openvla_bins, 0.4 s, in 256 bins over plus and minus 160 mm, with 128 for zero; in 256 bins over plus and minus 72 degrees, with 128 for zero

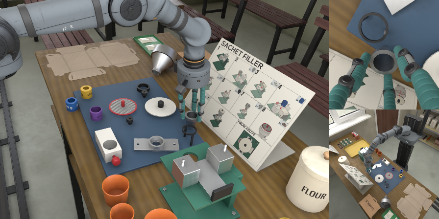R 93 14 1028, 3 77 64, -97 17 -16, 48. Base. Camera 710, 7 -80 -60

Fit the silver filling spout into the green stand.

129 96 81 127 143 141 77 128 128 128
